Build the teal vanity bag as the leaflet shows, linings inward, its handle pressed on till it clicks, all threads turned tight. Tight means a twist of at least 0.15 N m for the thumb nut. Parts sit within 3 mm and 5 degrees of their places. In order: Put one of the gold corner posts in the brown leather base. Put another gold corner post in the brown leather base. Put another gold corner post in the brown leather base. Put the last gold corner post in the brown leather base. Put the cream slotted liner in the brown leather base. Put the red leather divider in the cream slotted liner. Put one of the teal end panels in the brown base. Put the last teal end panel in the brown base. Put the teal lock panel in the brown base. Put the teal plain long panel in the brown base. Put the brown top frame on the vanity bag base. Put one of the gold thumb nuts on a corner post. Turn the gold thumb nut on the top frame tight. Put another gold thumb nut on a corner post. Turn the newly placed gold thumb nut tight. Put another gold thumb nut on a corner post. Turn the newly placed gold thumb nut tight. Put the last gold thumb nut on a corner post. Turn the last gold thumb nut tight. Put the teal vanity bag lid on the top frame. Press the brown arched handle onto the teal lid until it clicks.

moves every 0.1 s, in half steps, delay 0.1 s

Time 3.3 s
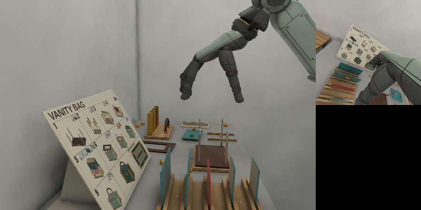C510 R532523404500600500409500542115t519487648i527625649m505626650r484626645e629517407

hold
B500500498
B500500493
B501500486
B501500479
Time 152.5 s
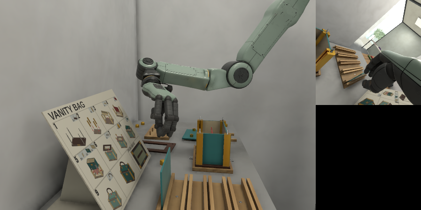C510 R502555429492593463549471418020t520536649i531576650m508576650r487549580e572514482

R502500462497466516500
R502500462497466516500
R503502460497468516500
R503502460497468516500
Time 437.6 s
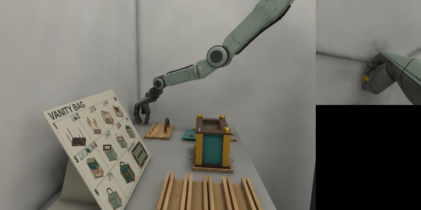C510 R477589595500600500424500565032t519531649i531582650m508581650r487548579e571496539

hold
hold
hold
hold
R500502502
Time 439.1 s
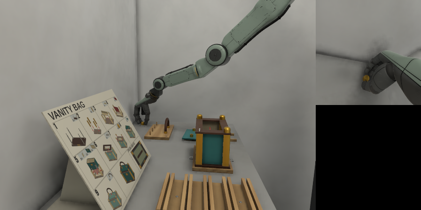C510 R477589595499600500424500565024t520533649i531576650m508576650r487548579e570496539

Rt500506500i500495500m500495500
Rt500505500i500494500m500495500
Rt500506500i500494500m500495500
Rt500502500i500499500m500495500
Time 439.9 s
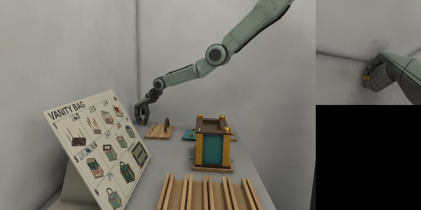C510 R477589595499600500424500565013t520538649i531570650m508570650r487549578e570495539

R502472496500498500500i498490496m499491496r500500496
R503456490500496500500r500500497
R509454476500492500500r500500497
R516460461500488500500r500501497
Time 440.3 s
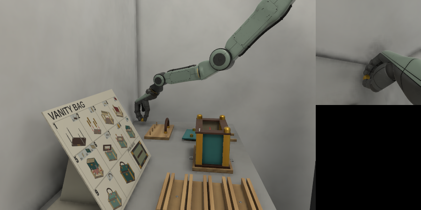C510 R478582593499600500422500563011t520539649i531569650m507569650r487549574e574500536

R518462457500486500500
R514468463500488498500r500501497
R509476474500490498500
R505488486r500501497
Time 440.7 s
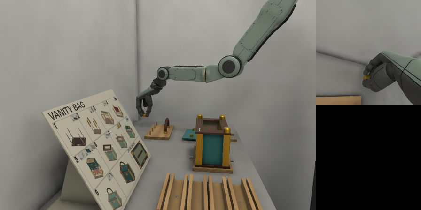C510 R481574585500600501417499556011t520539649i531569650m507569650r487550570e583509530

hold
hold
Rr499501499
hold
B496500506
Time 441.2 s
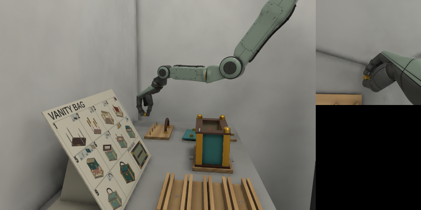C510 R481574584500600500416500554011t520539649i531569650m507569650r486551567e584510529

B488500516
B479500527
R502494494 B472499537
R502494492 B465499546
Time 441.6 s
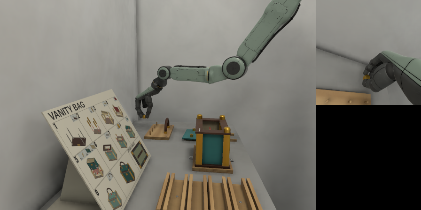C510 R481574566500600500412500548011t520539649i531569650m507569650r486551567e588509519

B460498552
B457498557
B455498559
B454497559
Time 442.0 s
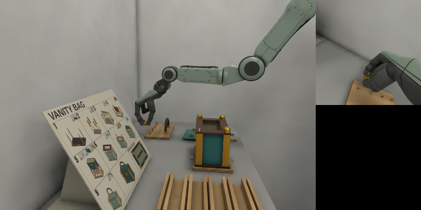C510 R486574524500600500405500532011t520539649i531569650m507569650r486551567e599510497

B455497559
B459498554
B463498547
B468498541
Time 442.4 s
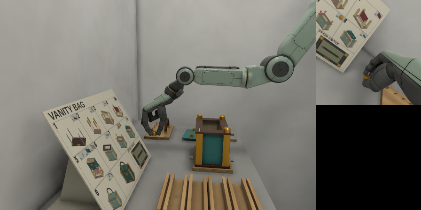C510 R498573485500600500401500515011t520539649i531569650m507569650r486551567e613510478

B475499532
B484499521
R498502504 B492499511
R496504505498500499500
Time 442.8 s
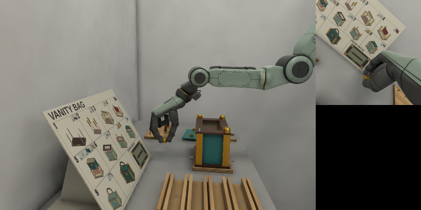C510 R505573470500600500400500508011t520539649i531569650m507569650r486551567e621510470

hold
hold
R502498501
hold
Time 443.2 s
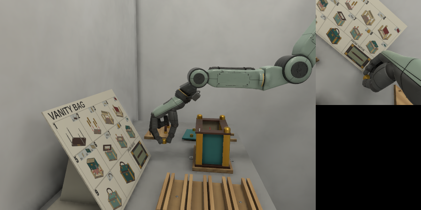C510 R504574470500600500400500508011t520539649i531569650m507569650r486551567e621510471

hold
hold
R500498500 B500500500
R511480492500496500500
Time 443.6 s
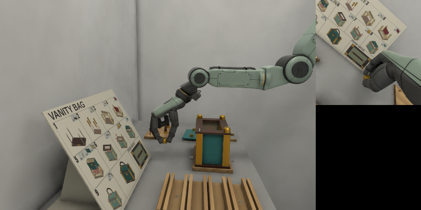C510 R504574470500600500400500508011t520539649i531569650m507569650r486551567e621510471

R521460483500492500500
R533438473500488500500
R543424465500484500500
R551422458500480500500
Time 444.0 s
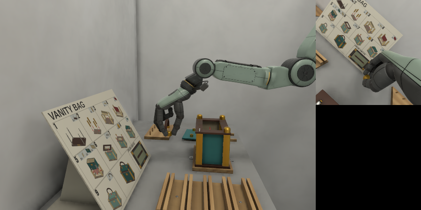C510 R510563466499600500400499501011t520539649i531569650m507569650r486551567e625512470

R556430451499478497500
R565450447499476497500
R571470443501472498500
R569492444501474498500
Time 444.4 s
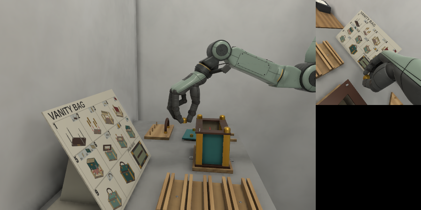C510 R523550455499600500401499484011t520539649i531569650m507569650r486551567e634517468

R555508453499478497500
R531512473499486497500
hold
R501502498
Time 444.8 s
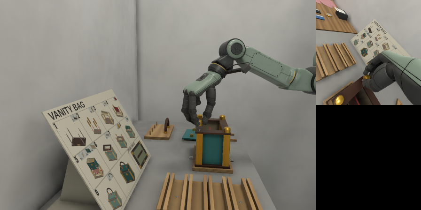C510 R533550447499600501404500471011t520539649i531569650m507569650r486551567e642520467

R500500500498500499500
hold
hold
hold
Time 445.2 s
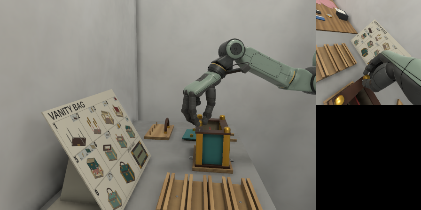C510 R533550447500600500404500471011t520539649i531569650m507569650r486551567e642520467

hold
R502508501
R502514501499500502500
R501514503
R499512502
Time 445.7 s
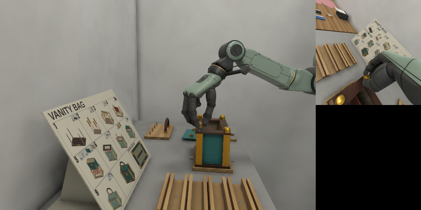C510 R533553447499600500404499471011t520539649i531569650m507569650r486551567e643521467

R500514500
R500512500
Rt501519494i498490497
R499504502
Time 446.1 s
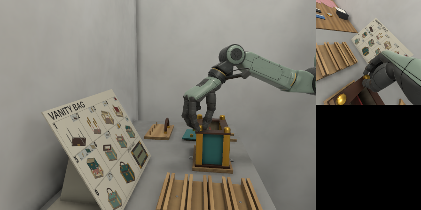C510 R533555447499600499404499471011t520539649i531569650m507569649r486551567e644521467

hold
hold
R499504502500528500500
R499504502500554500500t501518495
R500504500502562501500
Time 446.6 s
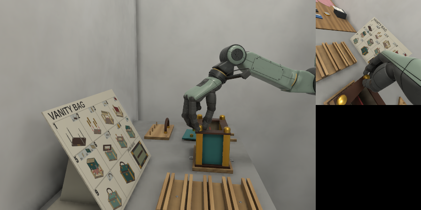C510 R533555447499600499401499484011t520539649i531569650m507569649r486551567e645521466

R498504499502564501500
R499504502500566500500
R499504502500568500500
R499504502501570498500
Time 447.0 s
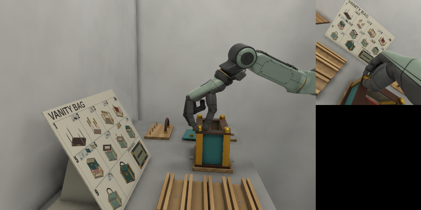C510 R533555447499600500404499527011t519539649i531568650m507569649r486551567e645521462

R499504502501572498500
R500504500503574499500
R500504500503578499500
R499504502501582498500
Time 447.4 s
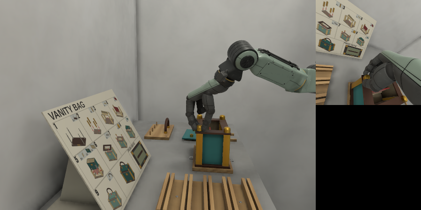C510 R533555447499600500437499578011t519539649i531568650m507569649r486551567e634515453

R499504502501582498500
R500504500501582498500
R500502500501568498500
R499502502501534498500
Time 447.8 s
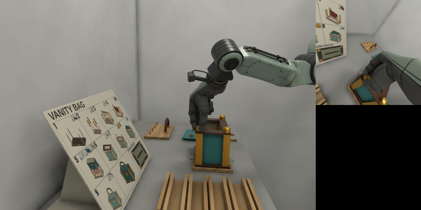C510 R533555447499600501493499600010t519539649i531568650m507569649r486551567e618505447

hold
R502502501500502500500
hold
hold
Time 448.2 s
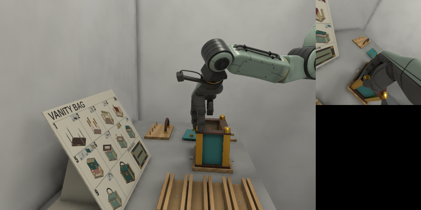C510 R533555447499600501502499600010t519539649i531568650m507569649r486551567e617504446

R500502500501498498500t501510497i499495498m500496498
R500502500500494500500t500501500i500499500m500499500
R499502502500494500500t500499500i500501500m500501500
R499502502498492499500
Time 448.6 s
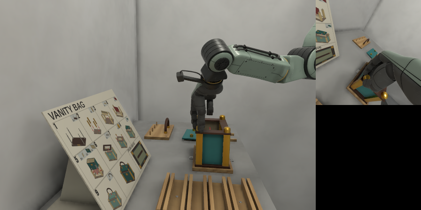C510 R533555447500600501499499600012t519538649i531569650m507569650r486551567e618504447

R499502502498490499500t500500499i500501500m500501500
R499500502498484499500t500500499i500502500m500501500
R500500500499458502500t500496500i500505500m500505500
R500498500499434502500t501494500i500511500m500509500r500498505
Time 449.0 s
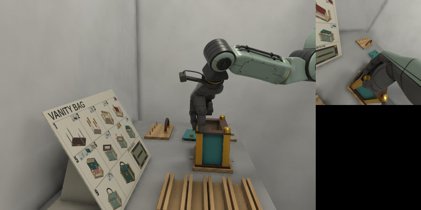C510 R533555447500600500487500599016t519536649i531570650m507571650r486551567e623508449

R502498501500422500500i500508500m501509500r501499506
R502500501500420500500t501499500m501505500r501499506
R502502501499422502500t500502500m501501500r500499507
R500500500499424502500r500499506
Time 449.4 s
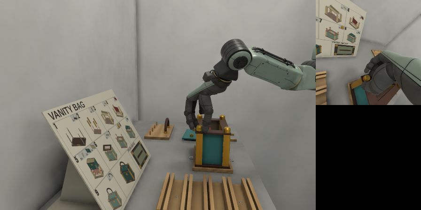C510 R533555447501600500440500580030t519531649i531579650m508580650r487550573e633515454

R500500500499428502500r500499505
R499500502499432502500
R499500502499434502500
R500500500497436501500
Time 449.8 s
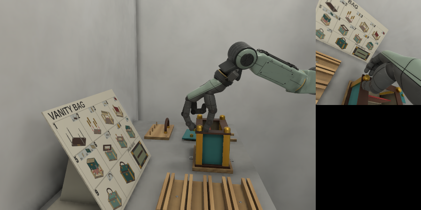C510 R533555447500600501405500530027t519533649i531579650m508580650r487549579e644521462

R500500500498436499500
R500500500500436500500
R499500502497436501500
R499500502497436501500
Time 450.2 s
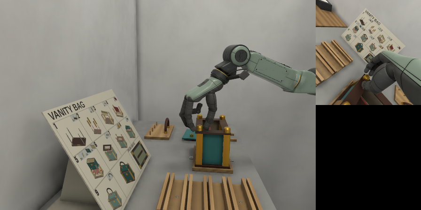C510 R533555447500600501401500487027t519533649i531579650m508580650r487549580e644521466

R499500502498434499500
R500500500498432499500
R500500500498432499500
R499500502501428498500
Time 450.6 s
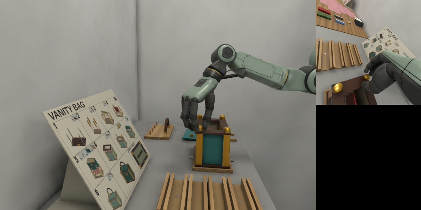C510 R533555447499600500424500435027t519533649i531579650m508580650r487549580e635517470

R499500502501424498500
R500500500498422499500
R500500500499420497500
R499500502501418498500
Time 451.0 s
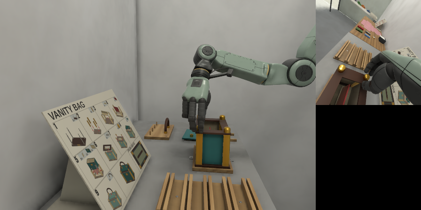C510 R533555447499600500473500404027t520533649i531579650m508580650r487549580e619508473

R498500499501420498500
R500498500499424497500
R502498501499438497500
R500498500501468498500
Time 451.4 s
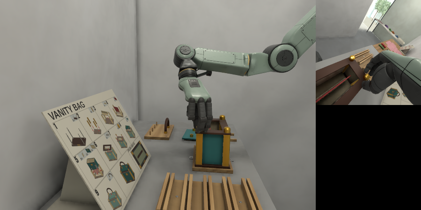C510 R533555447500600500526500403027t520533649i531579650m508580650r487549580e606498472

hold
hold
hold
R500500500
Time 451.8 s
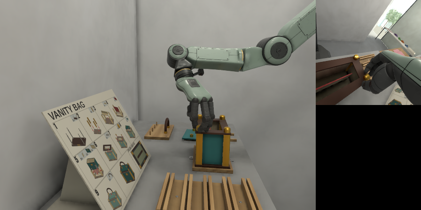C510 R533555447500600500540500408027t520533649i531579650m508580650r487549580e602493471

Rt500503500i499497500m500497500
Rt500505500i499495500m500495500
Rt500505500i500495500m500495500
Rt500505500i500494500m500495500
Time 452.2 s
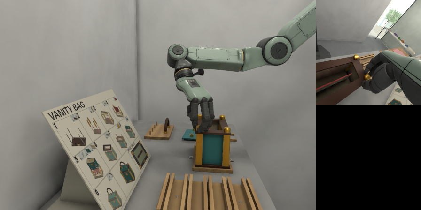C510 R533555447500600500539500408020t520536649i530576650m508576650r487549580e602493471

Rt500505500i500495500m500495500
Rt500500499i500494500m500495500
Rt500504499i500497499m500498499
Rt501511497i499495498m499496498r500500497
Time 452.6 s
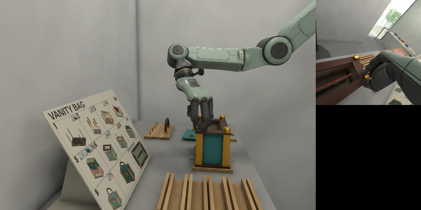C510 R533555447500600500539500408015t520538649i531571651m508572650r487549580e602493471

Rt502518495i498493497m499494497r500500496
Rm499494497
R500500500500512500500t501517495i498491497m500493497r500500497
R500500500500540500500r500500497
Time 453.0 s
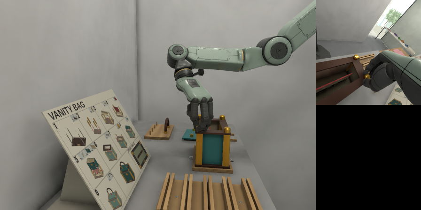C510 R533555447501600500536500407011t520541648i531572650m507571649r487549575e603494472

R500500500499564502500r500500497
R501500498499574502500r500501497
R501500498500578500500r500501497
R498500499500580500500
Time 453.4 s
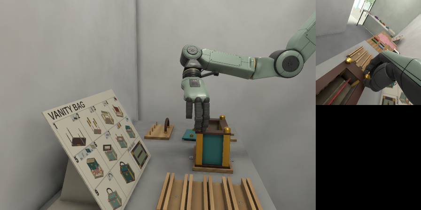C510 R533555447500600500490500400011t519541648i531571650m508571649r487549572e614505473

R498500499499580502500t503516495r500501497
R499500497501578503500
R498500499502574501500
R498500499500570500500r500501498
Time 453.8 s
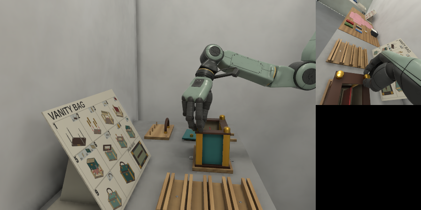C510 R533555447500600500430500429011t519541649i531571650m508571649r487550569e634517471

R496500498500566500500
R498500499502566501500
R498500499502566501500
R498500499502564501500
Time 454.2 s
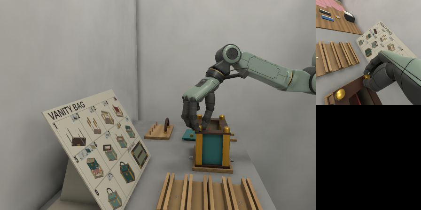C510 R533555447500600500406500467011t519541649i531571650m508571649r487551567e642520468

R498500499502564501500
R497500501500564500500
R497500501500564500500
R497500501503564499500
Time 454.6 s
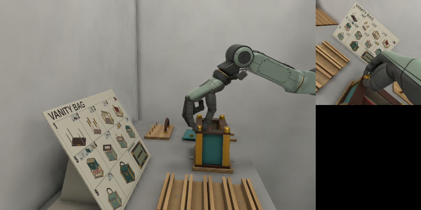C510 R533555447500600499402500521011t519541649i531571650m508571649r487551567e645521463

R497500501503566499500
R497500501501570498500
R499500502501572498500
R499500502503576499500
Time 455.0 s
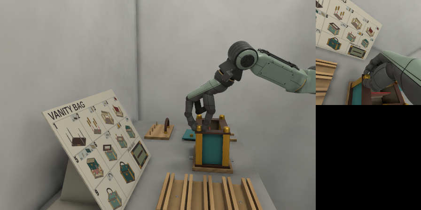C510 R533555447500600499422500562011t519540649i531571650m508571649r487551567e641519458

R499500502501580498500
R498500504501582498500
R498500504502580496500
R499498502502578496500
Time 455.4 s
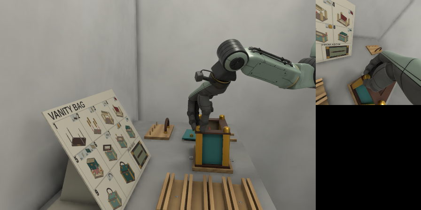C510 R533555447498600499471500596011t518540649i531570650m508570649r487551567e628512451

R500498504502552496500
R500498504500520496500t505517495m500495498
hold
hold
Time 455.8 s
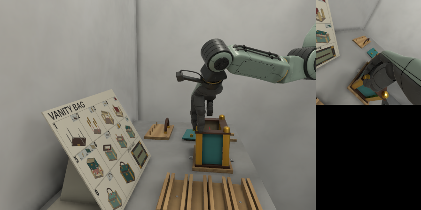C510 R533555447499600500502500600011t518540649i530570650m508570649r487551567e617504447

R500498504501498498500t504516495
R498498504500496500500t502507498i499497499m500498499
R498498504500494500500t499500500i500501500m500501500
R501500503501492498500t500499500
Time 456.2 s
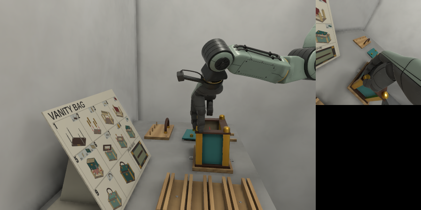C510 R533555447499600500499500600013t518538649i530570650m508571649r487551567e618505447

R501500503499490497500i500501500m500501500
R500500500499482497500t501501500i500501500m500501500
R500502500501458498500t501500499i500502500m500502500
R502500501500432500500t501497499i500506500m500506500r500499502
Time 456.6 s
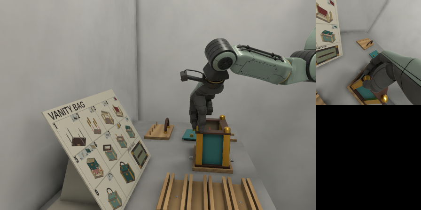C510 R533555447500600500487500599017t518536649i530571650m508573649r487551567e620506448

R504500502500422500500t501496499i500507500m500507500r500498506
R504500502500420500500t501496499m500505500
R502502501500420500500t501499500r500499507
R500502500500424500500r500499507
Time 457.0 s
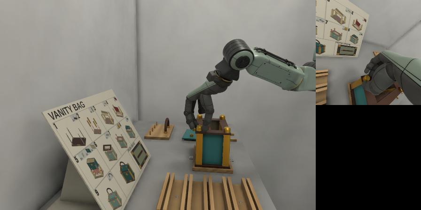C510 R533555447500600500434500575027t519532648i530578650m508579649r487549573e634515454

R500502500500428500500
R502502501500432500500
R502502501498434499500r500500502
R502502501497434501500r500500501
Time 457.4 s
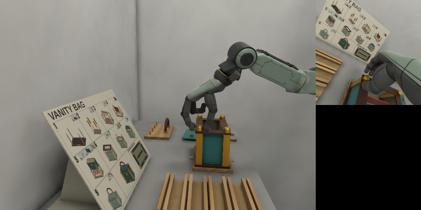C510 R533555447500600501403500524027t519532648i530579650m508579649r487548579e644521462

R500502500497434501500
R500500500500436500500
R499500502500436500500
R499502502498436499500
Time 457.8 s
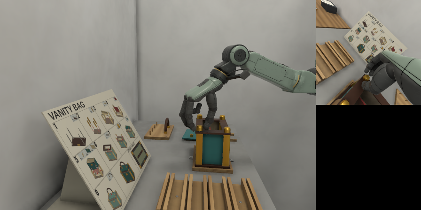C510 R533555447500600501403500474027t519532648i530579650m508579649r487548580e644521467

R499500502498434499500
R500500500498432499500
R500500500498430499500
R502502501499428497500
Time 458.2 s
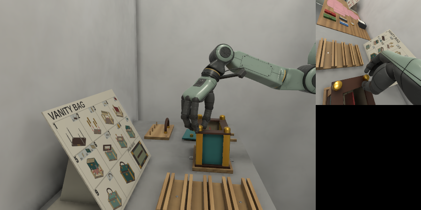C510 R533555447499600500429500430027t519532648i530579650m508579649r487548580e635517470

R500500500499426497500
R499500502499422497500
R500500500501420498500
R500500500501418498500
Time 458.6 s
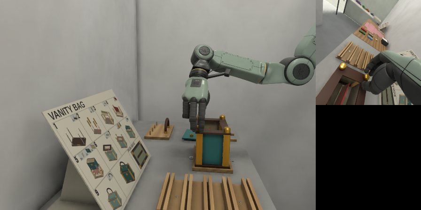C510 R533555447499600501481500402027t519533648i530579650m508579649r487548580e619509473

R500498500499420497500
R500498500499424497500
R502498501501438498500
R503498499501468498500
